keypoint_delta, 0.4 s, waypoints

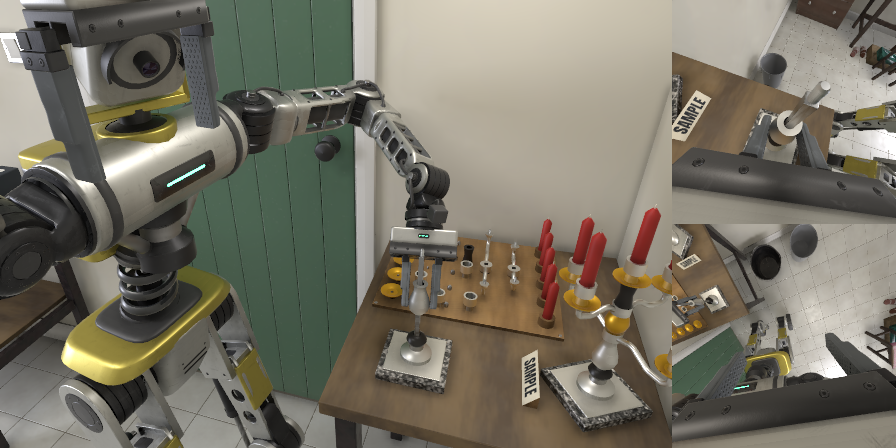R -143 116 349, 0 100 0, -46 0 -89, 110. L 123 514 632, -13 74 -66, -98 0 19, 36. Base. Camera 648, -2 50 87, 100 3 0

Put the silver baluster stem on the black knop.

R500500500 L500546500506501499494501501 B500500500
